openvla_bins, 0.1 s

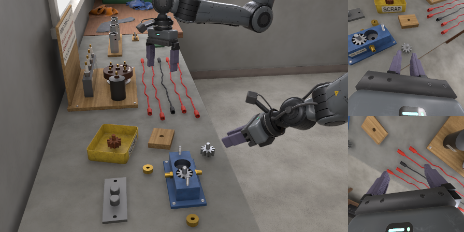R -41 -176 1172, -3 93 37, -78 -25 57, 94. L 157 63 939, -66 33 68, 54 -42 73, 26. Base. Camera 1465, 0 -87 -50

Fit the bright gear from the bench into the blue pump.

128 128 128 128 128 128 255 125 128 130 128 128 128 71 128 128 128
